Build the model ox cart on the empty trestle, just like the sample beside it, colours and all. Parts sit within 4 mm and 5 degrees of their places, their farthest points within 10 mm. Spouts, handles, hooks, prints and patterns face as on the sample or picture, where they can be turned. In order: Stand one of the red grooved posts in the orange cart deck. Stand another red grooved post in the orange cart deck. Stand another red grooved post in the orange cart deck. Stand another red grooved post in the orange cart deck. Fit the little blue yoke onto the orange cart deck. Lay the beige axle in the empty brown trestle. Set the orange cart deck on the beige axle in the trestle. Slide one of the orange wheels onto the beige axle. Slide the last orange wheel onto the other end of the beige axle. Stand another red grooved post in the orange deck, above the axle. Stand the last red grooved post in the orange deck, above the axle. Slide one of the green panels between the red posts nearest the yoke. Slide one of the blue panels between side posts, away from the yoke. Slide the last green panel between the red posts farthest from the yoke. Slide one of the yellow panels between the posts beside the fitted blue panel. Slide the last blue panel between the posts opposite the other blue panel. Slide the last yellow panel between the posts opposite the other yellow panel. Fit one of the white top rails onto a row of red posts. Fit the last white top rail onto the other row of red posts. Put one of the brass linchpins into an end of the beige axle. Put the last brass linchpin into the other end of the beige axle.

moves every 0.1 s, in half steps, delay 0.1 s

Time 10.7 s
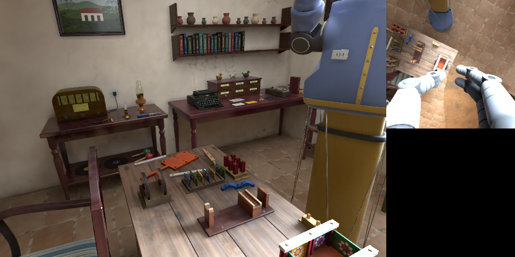C520 R627464366500600500571500430021t500477677i515521678m485521678e608380480

R489506506
R483510506500498500500
R479512507500498500500
R475512509499498499500
R469514511500496497500e459514502
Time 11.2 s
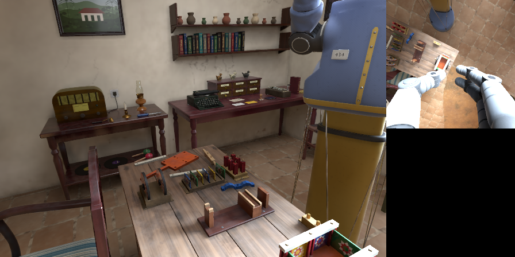C520 R622467368501600500573499431021t500477677i515521678m485521678e602381482

R466518514e459516499
R463522514501496499500e458516500
R460522514500494500500e455516503
R459526516499494499500
R456532519500494497500
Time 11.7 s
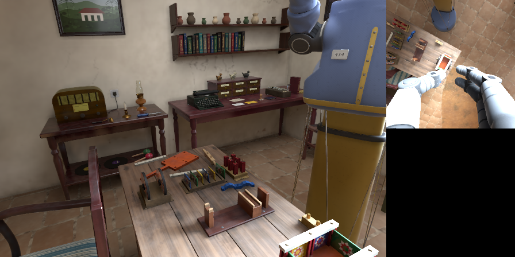C520 R611473371502600500575498434021t500477677i515521678m485521678e589384484

R451534521501494499500e446524509
R449538523501494499500e442528507
R448540521499494499500e438530512
R445542524499492499500e438532514
R442544527499492499500e435534517
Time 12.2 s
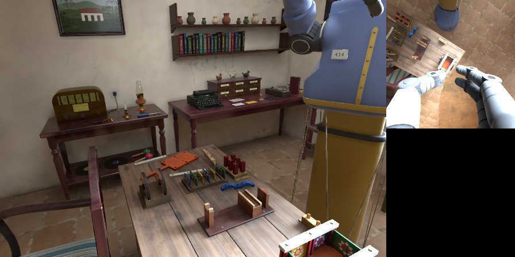C520 R598483376505600500579496438021t500477677i515521678m485521678e576389488

R441546529499492499500e432538517
R441552531499492499500e431542519
R441556534499492499500e431544522
R441558534499492499500e431546524
R442562538499490499500e431550527
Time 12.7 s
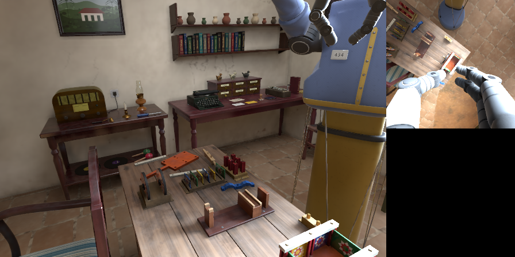C520 R581497384507600499583494445021t500477677i515521678m485521678e558399495

R442566544499490499500e429554531
R442566547499492499500e429556534
R444570548500492500500e431560536
R445574553500490500500e432564540
R449576554499490499500e435566546
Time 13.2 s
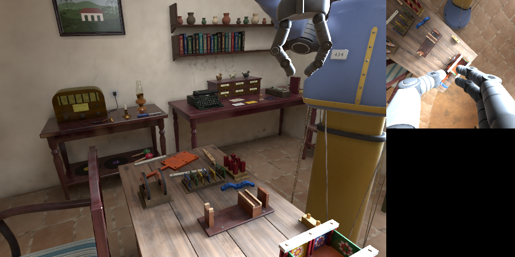C520 R563517397508600498588492453021t500477677i515521678m485521678e535416507

R452576560499490499500e437566550
R455576562500490500500e439568550
R456578564500490500500e442570553
R461582565499492499500e447572557
R465582569497492500500e451572561
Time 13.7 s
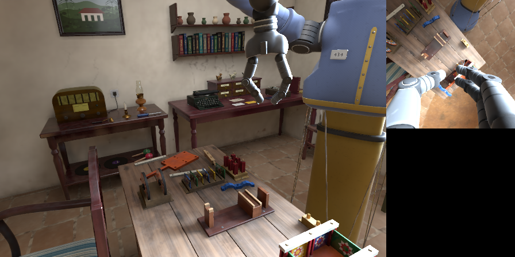C520 R549539414510599498592490461021t500477677i515521678m485521678e520434522

R469580571499490501500e454572564
R472578574499490501500e459570564
R476578575500490500500e462572567
R481576576500490500500e466572568
R483576579500490500500e471572569
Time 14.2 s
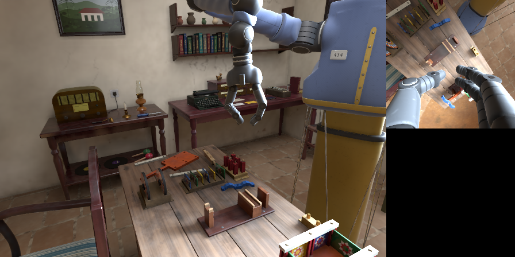C520 R540561433511599497595489470021t500477677i515521678m485521678e509452540

R488572581499492501500e476568572
R491568581500492503500e481566574
R495566582500492503500e486564571
R498566582500492500500e489564576
R500560579500492500500e493558575
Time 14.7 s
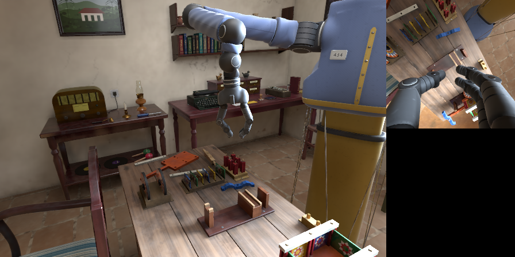C520 R537580453510599498597490477021t500477677i515521678m485521678e505466556

R503558579501492501500e496556572
R507554578500492503500e500552574
R510550578500492503500e503548576
R512548576501492501500e506546571
R513544575501492501500e509540571
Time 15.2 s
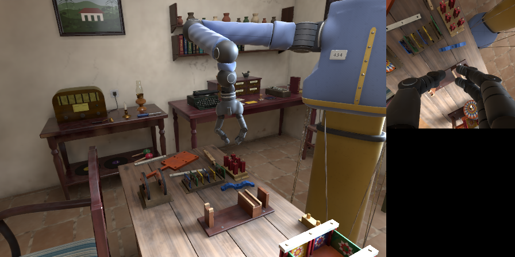C520 R537596474509600498598491484021t500477677i515521678m485521678e504480575

R516540572501492501500e512540568
R517534568500494503500e514538568
R516532566500494503500
R517530562501494501500
R519528561501494501500
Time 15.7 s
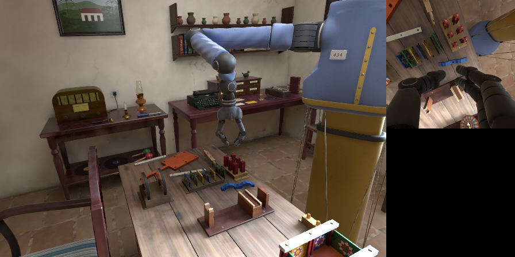C520 R540607494507600499599493491021t500477677i515521678m485521678e507489593

R517522556501494501500
R517520554501494501500
R520518551501496501500e519524552
R519516547501496501500
R517512542501496501500
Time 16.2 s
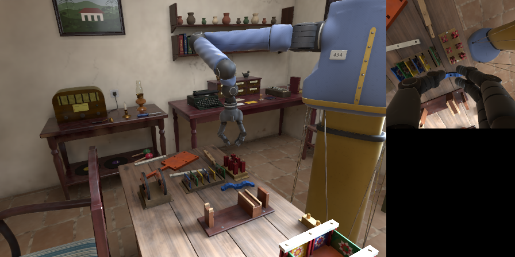C520 R544614509506600500600494496021t500477677i515521678m485521678e512495606

R514510540501496501500
R516510535501496501500
R514508531501496501500
R513506527
R511504523501498501500
